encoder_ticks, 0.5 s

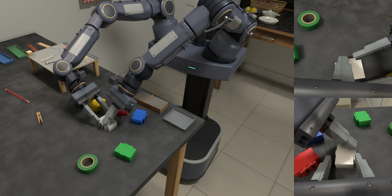R joints 13 80 15 37 22 71 72, 668 -72 36, 0 83 -56, 100 0 0, 50. L joints -12 69 9 74 79 -20 81, 687 -32 40, 65 -21 -73, -31 -95 0, 0. Torso joints 497. Camera 1122 426 603, -67 -44 -59, -57 82 2
2194,2962,2217,2470,2302,2850,2864,50,1908,2830,2151,2895,2948,1821,2974,0,497

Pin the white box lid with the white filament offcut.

2213,2856,2213,2632,2317,2741,2882,10,1899,2796,2146,2916,2945,1796,3009,0,497
